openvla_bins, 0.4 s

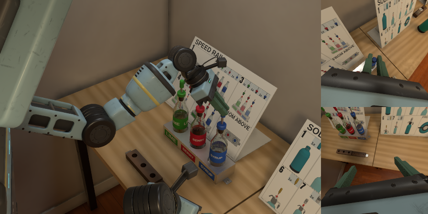R 55 219 863, 36 24 90, 83 35 -43, 110. L 191 8 1169, 63 70 34, -29 62 -73, 14. Base. Camera 1794, 0 -77 -64

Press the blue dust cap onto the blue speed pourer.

128 128 128 128 128 128 255 128 135 134 128 128 128 0 128 128 128
